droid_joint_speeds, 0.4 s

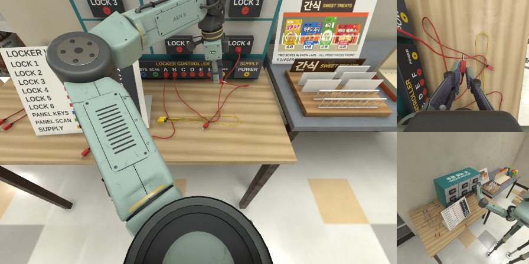R joints -40 108 90 83 -115 -86 53, 791 -67 150, -2 -16 -99, -99 11 0, 12. Torso joints 605. Base. Head 0 53. Camera 230 0 566, 60 0 -80, 0 -100 0

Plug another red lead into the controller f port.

[0.02, 0.04, 0.18, -0.05, 0.07, 0.32, -1.24, 1.00, 0.001, 0.000, 0.000, 0.000, 0.00, 0.00]
